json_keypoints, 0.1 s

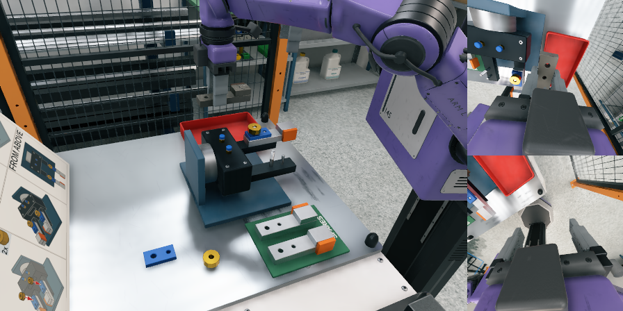R 379 -193 234, 0 0 -100, 0 -100 0, 94. L 560 -15 164, -1 0 -100, 33 -94 -1, 30. Base. Camera 565 640 502, -6 -79 -61, -100 4 5
{"right": {"points": [378.7, -192.9, 354.2, 378.7, -135.9, 234.2, 378.9, -249.9, 234.2]}, "left": {"points": [561.2, -15.0, 283.9, 568.6, -38.0, 163.7, 552.2, 9.0, 164.0]}, "base": [0.0, 0.0, 0.000]}

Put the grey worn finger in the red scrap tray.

{"right": {"points": [378.1, -192.4, 354.5, 378.1, -135.3, 234.6, 378.3, -249.3, 234.5]}, "left": {"points": [558.8, -50.7, 225.2, 565.1, -69.1, 105.2, 552.4, -32.6, 105.2]}, "base": [0.2, 0.0, 0.000]}
